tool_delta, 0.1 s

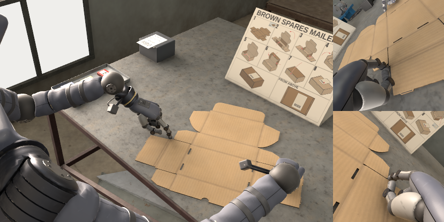R 343 848 756, 9 98 18, 44 -21 88, 0, tips 32 78 94, 29 112 121, 5 40 64, -10 38 58, -22 38 54. L -36 841 967, 11 99 -1, -99 11 12, 0, tips 33 -78 94, 28 -109 121, 6 -40 64, -10 -37 59, -22 -38 54. Base. Camera 1565, 1 61 79, 100 -1 0

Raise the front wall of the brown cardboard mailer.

R503501500501502494500t500500500i500498501m500499501r500500500l500500500 L497504501499500500500t500500500i500502501m500500500r500500500l500500500
